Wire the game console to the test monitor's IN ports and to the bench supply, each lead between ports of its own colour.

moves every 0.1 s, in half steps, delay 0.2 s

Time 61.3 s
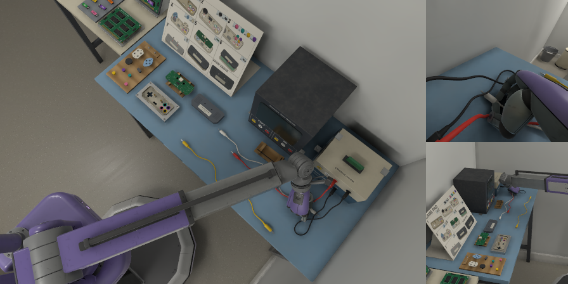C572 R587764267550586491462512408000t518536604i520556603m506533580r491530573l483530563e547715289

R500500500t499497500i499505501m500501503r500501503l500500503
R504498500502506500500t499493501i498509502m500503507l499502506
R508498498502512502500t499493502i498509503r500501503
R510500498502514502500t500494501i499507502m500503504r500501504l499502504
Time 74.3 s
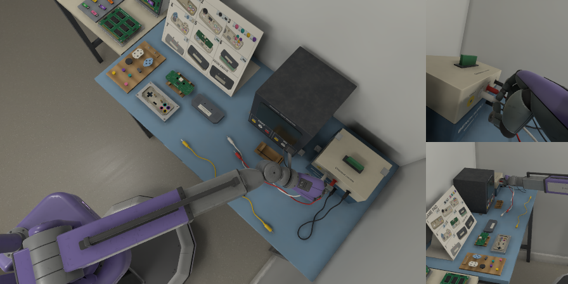C572 R593743288557581513573458446000t517538604i519555603m506536587r491531578l482532570e520711283

Rt504523481i505479481m500498496
Rt504523483i505480482m500498496r500499496l502499496
R502498504i505481483m500498496r500499496l502500496
R506500508t503520486i504483486m500499496r500499496l501499496
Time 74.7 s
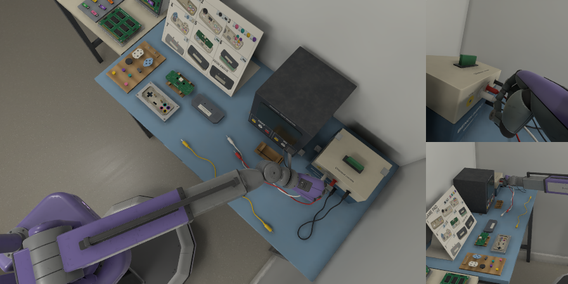C572 R592743287557581513573458446000t518541602i520552601m506534582r491530575l483531566e520711283

R508500512t503517488i504485488m500499496r500499496l501499496
R511500514t502515490i503487490m500499496r500499496l500500497
R511500516t503512493i503489493m500499496r500499496
R515500517t503509495i502492495m500500497r500500497l500501500
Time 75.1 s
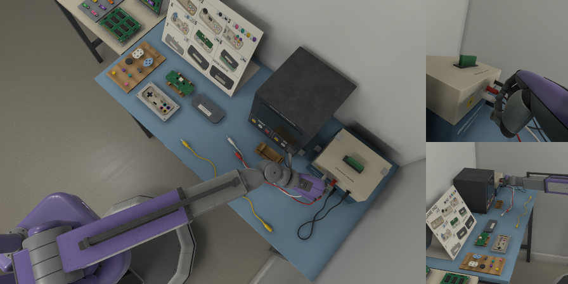C572 R593743288557581513573458446000t516541602i520552601m507533578r492529571l484530561e520711283

R515502517t504507497i501495497m500501500r500501498l500501502
R515502519t505506497i501496498m500501502r500501500l500501504
hold
Rt505507497i501495498m500501503r500500501l500500503
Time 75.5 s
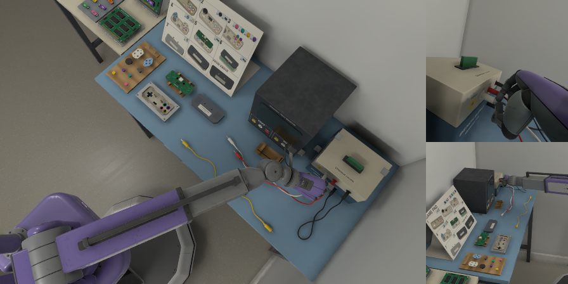C572 R594743288557581513572458446000t513540603i520552601m507533576r492529569l483531561e521711284

R508502512t505508496i501494497
R500502506
R500502504t504510495i500493496
hold
